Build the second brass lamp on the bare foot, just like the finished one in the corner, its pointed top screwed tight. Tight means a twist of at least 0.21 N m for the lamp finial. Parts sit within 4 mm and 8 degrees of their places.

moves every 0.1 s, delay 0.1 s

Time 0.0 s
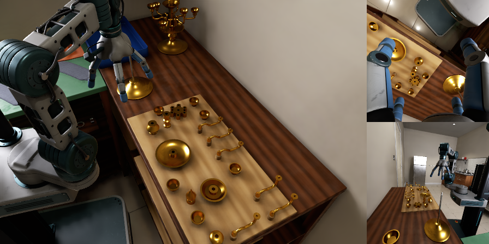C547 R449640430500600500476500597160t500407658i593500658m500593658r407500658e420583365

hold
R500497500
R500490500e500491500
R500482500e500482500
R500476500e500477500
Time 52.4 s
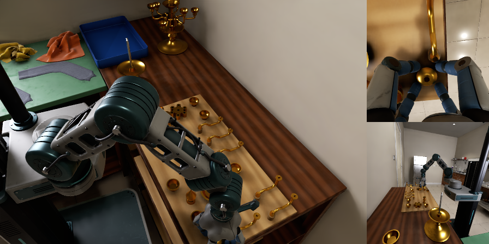C547 R522708330500600500457500410048t500466658i534500657m500534657r466500657e474590342

hold
Rt500505500m500495500
Rt500505500i495500500m500495500r505500500
Rt500500499i495500500m500495500r501500500
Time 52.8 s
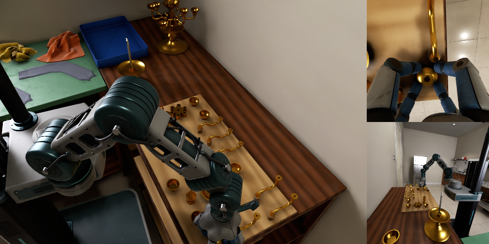C547 R522707330500600500457501410039t500471658i528500658m500529658r470500658e474590342

Ri495500500m500498500
Rt500507498i492500497m500491497r510500497
Rt500520492i474500487m500474487r528500487
Rt500529485i460500473m500459473r543500473
Rt500531482i456500469m500456469r545500469
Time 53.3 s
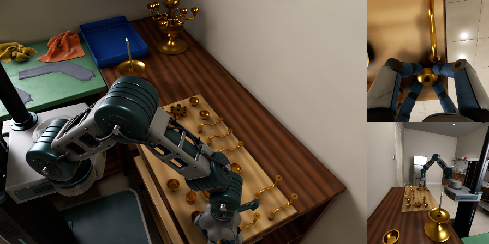C547 R523708330500600500457500410034t500473656i525500657m500526657r472500657e474590342

R500501500i457500469
R500496500
R499487501500499500500
R499476503500497500500
R495469511500494500500
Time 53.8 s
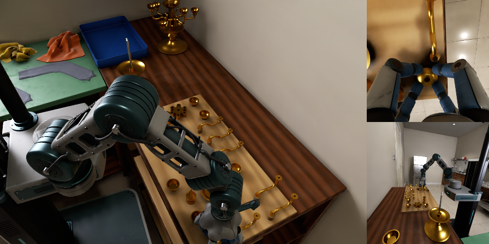C547 R522704331500600500457500409033t500474656i525500657m500526657r472500657e471587343

R490465523500490500500
R485466534500488500500e472479516
R481470541500487501500
R479476544500487501500
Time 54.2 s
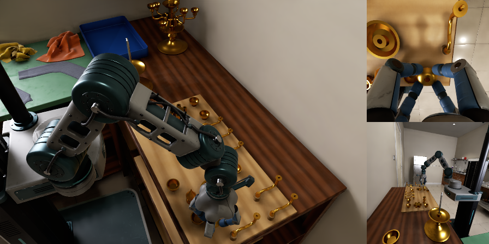C547 R518690341501600500471500404033t500474656i525500657m500526657r472500657e460578349

R479481547500486501500
R478484549500486501500
R477485549501487501500
R477485549501487500500
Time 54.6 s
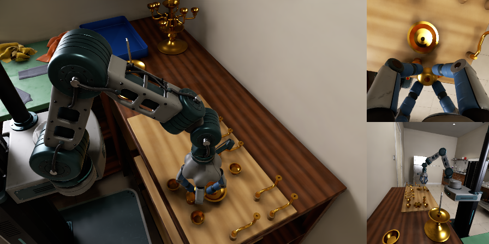C547 R507681364500600500493500400033t500474656i525500657m500526656r473500657e450572357

R478485549500487500500
R478485549500487501500
R478486549500487501500
R478486548501487501500
